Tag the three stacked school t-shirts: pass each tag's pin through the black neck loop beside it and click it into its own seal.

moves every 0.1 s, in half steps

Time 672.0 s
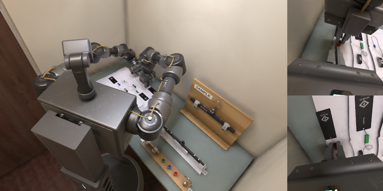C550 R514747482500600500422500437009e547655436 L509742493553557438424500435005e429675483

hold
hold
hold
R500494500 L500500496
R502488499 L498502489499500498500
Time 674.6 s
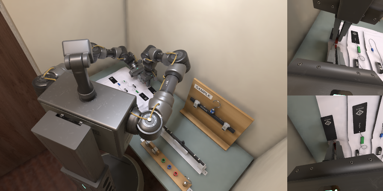C550 R516742479499600500424500435008e550648434 L510743486555553436424500435005e424676485

hold
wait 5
L504500495
L508500490
L511498487
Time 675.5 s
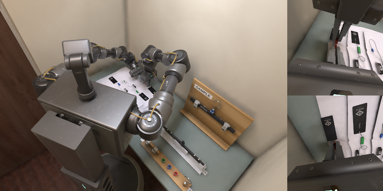C550 R516742479500600500424500435008e550648434 L510743486555553436424500435005e424676485

L511498484
L511498484499500498500
L511500484
L509500488
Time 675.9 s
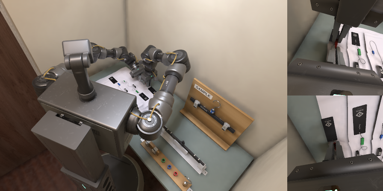C550 R516742478500600499424500435008e550648434 L511743484555554436425500434005e423676485

hold
L502498496
L497498502
L494498506
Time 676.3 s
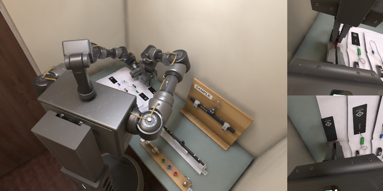C550 R516742479500600500424500435008e550648434 L511743485555553436424500434005e423677485

L492500510
hold
L496500505
hold
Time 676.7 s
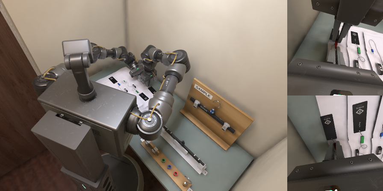C550 R515742479499600501424500435008e550648434 L510743486555553435424500435005e423677485

hold
hold
L498500504500500500511
hold
hold
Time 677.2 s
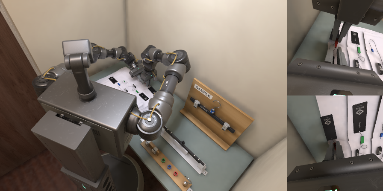C550 R515742479499600501424500435008e550648434 L510743486555552435424500435016e423677485

hold
R500504500 L496498505
R498510504 L489494513
R496518505499500498500 L484490519506500506500
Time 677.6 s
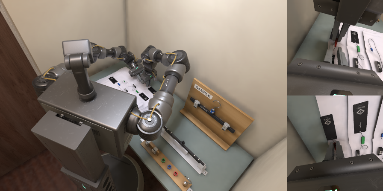C550 R515743480499600500424500435008e550649434 L508742488555553436424500435016e423676486

R495520508 L481486519515500514500
R494520506 L475484517528500523500
R496516505 L468484524536500529500
R497512502 L458484535543500537500
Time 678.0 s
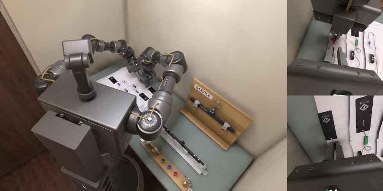C550 R514747481500600500424500435008e547652435 L503739492545573448424500435016e421664487

L450488542548502541500
R500502500500500500510 L443490548552502543500
R500500500500500500508 L439494553551504542500
L440494552547504539500e537444476
